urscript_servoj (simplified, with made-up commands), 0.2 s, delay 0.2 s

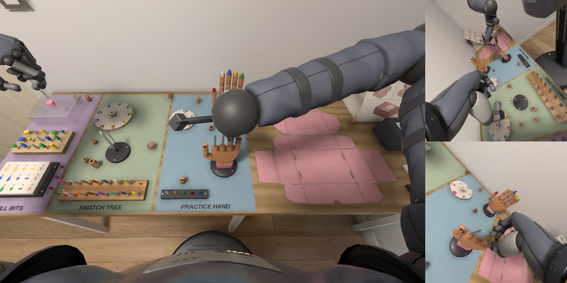R joints 100 22 -99 131 60 -99 104, 413 -50 197, 1 -16 -99, 100 1 1, 11, tips 16 34 124, 23 58 125, 6 60 126, -10 42 60, -22 40 54. L joints 83 77 -58 87 123 -101 -64, 440 409 324, 0 0 -100, -9 100 0, 14, tips 17 -26 106, 17 -68 108, 7 -44 74, -10 -40 66, -21 -39 60. Torso joints 694. Base. Head 0 56. Camera 121 0 591, 56 0 -83, 0 -100 0
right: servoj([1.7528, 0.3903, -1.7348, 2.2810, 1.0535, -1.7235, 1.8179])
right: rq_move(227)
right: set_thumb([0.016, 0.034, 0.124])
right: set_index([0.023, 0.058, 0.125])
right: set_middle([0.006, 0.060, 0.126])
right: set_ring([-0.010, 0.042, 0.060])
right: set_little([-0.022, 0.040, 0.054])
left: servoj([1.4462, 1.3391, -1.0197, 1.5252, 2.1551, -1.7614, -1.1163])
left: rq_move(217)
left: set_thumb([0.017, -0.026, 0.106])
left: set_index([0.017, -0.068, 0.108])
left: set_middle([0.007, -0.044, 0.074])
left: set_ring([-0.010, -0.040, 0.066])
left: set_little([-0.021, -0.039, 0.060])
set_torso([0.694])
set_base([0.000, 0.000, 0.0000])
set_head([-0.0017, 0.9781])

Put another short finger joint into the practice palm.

right: servoj([1.7240, 0.3872, -1.7642, 2.2824, 1.0095, -1.7169, 1.8337])
right: rq_move(255)
right: set_thumb([0.015, 0.037, 0.123])
right: set_index([0.023, 0.058, 0.124])
right: set_middle([0.006, 0.057, 0.124])
right: set_ring([-0.011, 0.042, 0.060])
right: set_little([-0.021, 0.040, 0.054])
left: rq_move(216)
left: set_thumb([0.017, -0.027, 0.106])
